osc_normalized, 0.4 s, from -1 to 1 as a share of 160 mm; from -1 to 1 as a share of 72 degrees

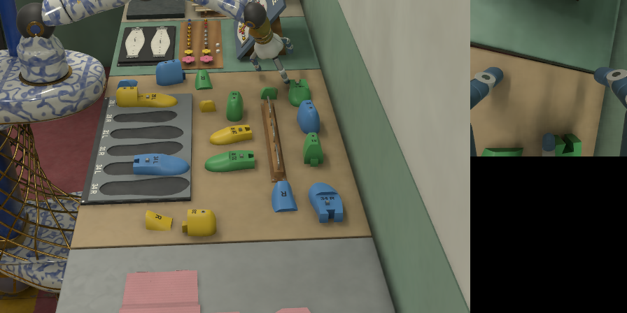R 776 80 41, 32 39 -86, 93 -30 22, 116, tips 0 -66 147, 57 33 147, -57 33 147. Base. Camera 597 -1958 1078, 1 83 -56, 100 -3 -2

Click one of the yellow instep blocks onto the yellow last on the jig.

[-0.097, -0.159, -0.002, -0.007, 0.003, -0.001, -0.63, 0.000, 0.000, 0.000, 0.000, 0.000, 0.000, 0.000, 0.000, 0.000, 0.000, 0.000, 0.000]
